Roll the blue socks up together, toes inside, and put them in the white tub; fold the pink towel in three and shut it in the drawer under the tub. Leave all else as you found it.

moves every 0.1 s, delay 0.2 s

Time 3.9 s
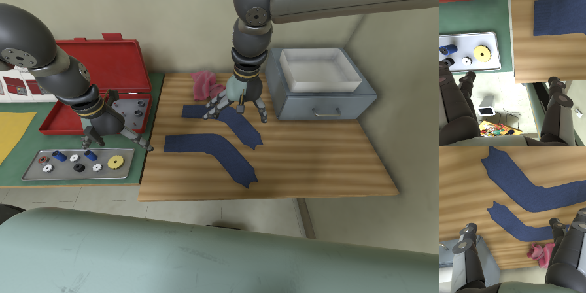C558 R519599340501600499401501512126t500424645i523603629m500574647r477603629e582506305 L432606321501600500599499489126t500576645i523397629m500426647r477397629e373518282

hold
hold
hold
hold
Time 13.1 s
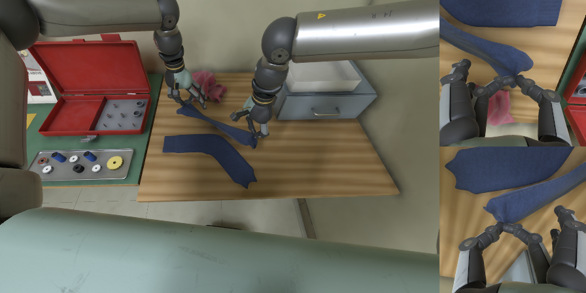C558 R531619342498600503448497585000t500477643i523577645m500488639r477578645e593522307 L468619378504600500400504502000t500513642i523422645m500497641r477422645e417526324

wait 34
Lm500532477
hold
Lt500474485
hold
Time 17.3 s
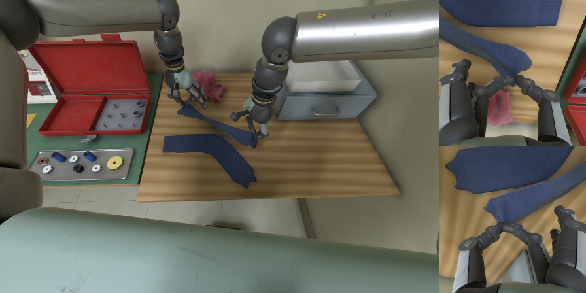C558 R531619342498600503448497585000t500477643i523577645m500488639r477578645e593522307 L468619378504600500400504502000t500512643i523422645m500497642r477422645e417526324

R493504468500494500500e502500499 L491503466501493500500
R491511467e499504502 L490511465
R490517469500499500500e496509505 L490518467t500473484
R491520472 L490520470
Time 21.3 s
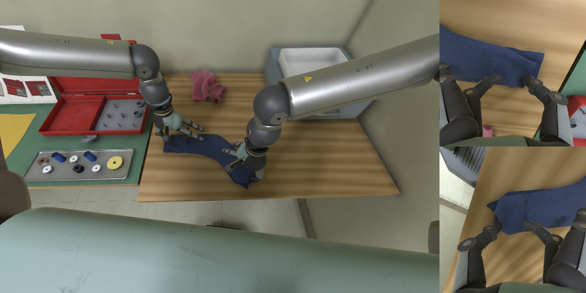C558 R526633311498600503442497581036t500472645i523603629m500526646r477602629e593529309 L459632347504600500400504494037t500528645i523397629m500474647r477397629e395533315

R507467490 L490467498e492479489
R505479494 L493479498e497483493
hold
hold
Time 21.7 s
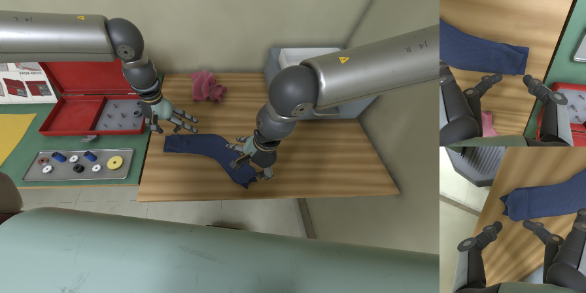C558 R529621308498600503442496581036t500472645i523603629m500526646r477602629e597522305 L455620347504600500400504494036t500528645i523397629m500474647r477397629e391526311

R500500500 L501500500
hold
hold
R501499498
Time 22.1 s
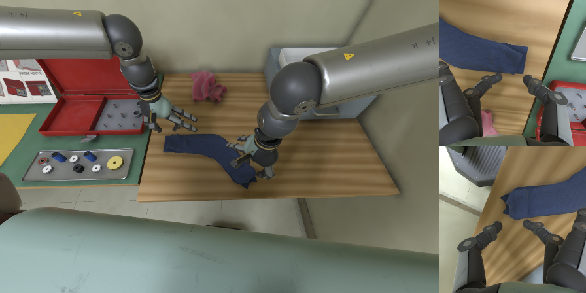C558 R529621308498600502442497581036t500472645i523603629m500526646r477602629e597521305 L455620347504600500400504494036t500527645i523397629m500474647r477397629e391526311

R500499498 L501499498
hold
hold
hold
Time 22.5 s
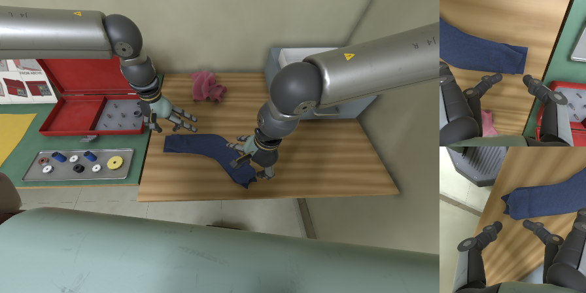C558 R529621308498600503442497581036t500472645i523603629m500526646r477602629e597521305 L455620346504600500400504494036t500527645i523397629m500474647r477397629e391526311

Lt500503501i500502501m500498501r500501501
Lt500514504i500508506m500486503r500508506
Lt500527504i500518512m500472503r500518512
Lt500539501i500523514m500460500r500521513
Lt500535497i500521512m500469498r500520511
Lt500524496m500479496
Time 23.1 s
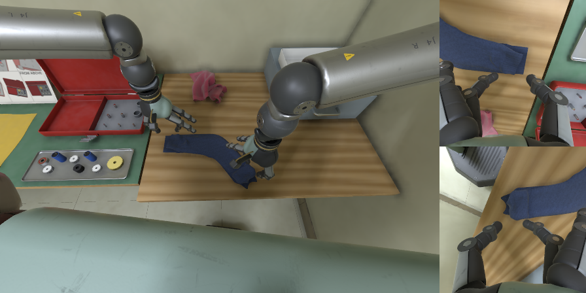C558 R529621308498600503442497581036t500472645i523603629m500526646r477602629e597521305 L455620346504600500400504494071t500544649i523409638m500455650r477409638e391526311

Lt500514496i500506503m500490497
hold
hold
Rt500498501i500499501m500503501r500499501
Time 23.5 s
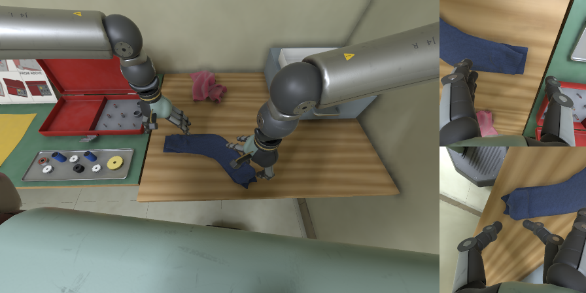C558 R529621308498600503442497581036t500472645i523603629m500526646r477602629e597521305 L455620346504600500400504494126t500572646i523425647m500427647r477425646e391526311

Rt500486504i500492506m500514503r500492506 Lr500501500
Rt500473505i500482513m500531504r500482513
Rt500462501i500476515m500536501r500476515
Rt500465497i500479512m500534497r500479512
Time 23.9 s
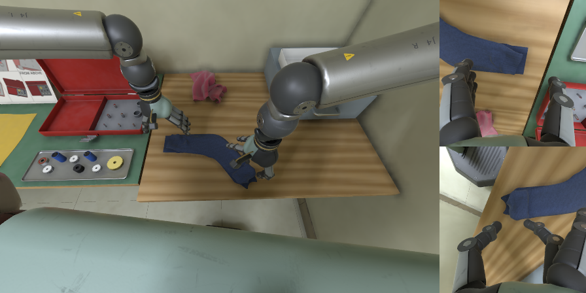C558 R529621308498600503442497581051t500466647i523598633m500534649r477598633e597521305 L455620346504600500400504494126t500576645i523425647m500426647r477426647e391526311

Rm500521496
Rt500486496
hold
Ri500499500
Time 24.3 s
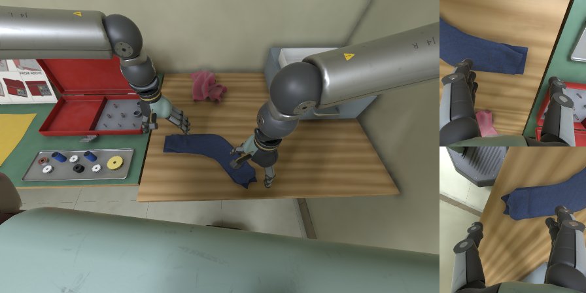C558 R529621308498600503442497581124t500430647i523576646m500572648r477576646e597521305 L455620346504600500400504494126t500576645i523425647m500426647r477426647e391526311

R503498500500496500500 L505498497501502500500t500496500i500504500m500504500r500504500
R508497502501489500500 L514496492501505500500t500493500i500508500m500507500r500507500
R511496503501484500500 L521494489500508501500t500490500i500510500m500510500r500510500
R512495503500483500500e510495492 L523494488500509501500t500489500i500510500m500510500r500510500
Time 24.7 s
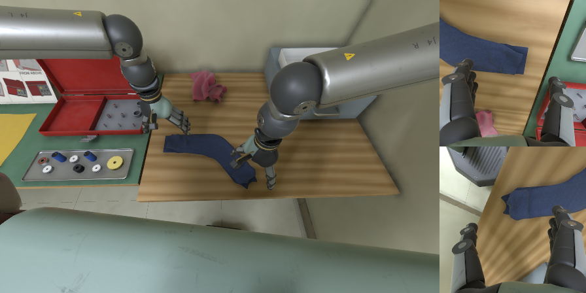C558 R529620308498600502440497580126t500425645i523574647m500573647r477574647e598521305 L456620346504600500400504496126t500575645i523427647m500427647r477427647e392526311

R512495503500483500500 L523495489500508501500t500491500i500510500m500510500r500510500
R511495503500483499500 L522495489500508500500t500492500i500510500m500510500r500510500e520492509
R511495503500483499500 L522495488500508500500t500494500i500511500m500511500r500511500e520486507
R511495504501483499500 L521495488500508500500t500494500i500511500m500511500r500511500e522485506
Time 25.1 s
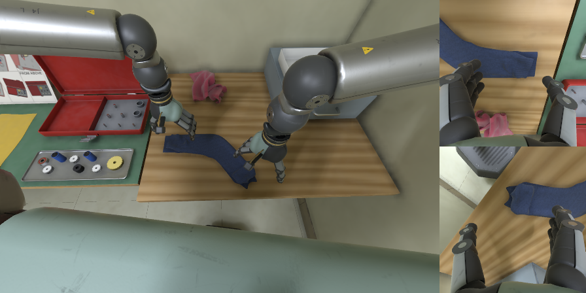C558 R534618310497600502420497560126t500424645i523574647m500573647r477574647e603519301 L466618341502600500400502509103t500562645i523441647m500441647r477441647e400522316

R511496503501483500500 L521495488500508501500t500493500i500511500m500511500r500511500e522489507
R511496503500483500500 L522495488500508501500t500492500i500511500m500511500r500511500e519492507
R511495503500483499500 L522495489500508500500t500491500i500511500m500512500r500512500
R511495503500483499500 L521496489500508500500t500491500i500511500m500512500r500512500
